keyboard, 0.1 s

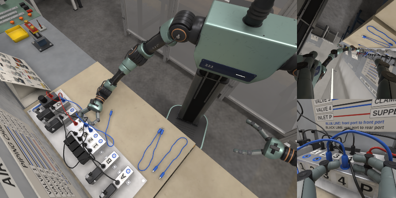R -348 886 356, -38 6 -92, -92 -5 38, 24, tips 0 -21 130, 12 20 130, -12 20 131. L 457 723 232, -75 35 57, -45 36 -82, 126, tips 0 75 145, 12 -74 147, -12 -74 147. Base. Camera 1780, 2 86 51, 100 -2 0

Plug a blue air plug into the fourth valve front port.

R> d8 r8 w19 x1
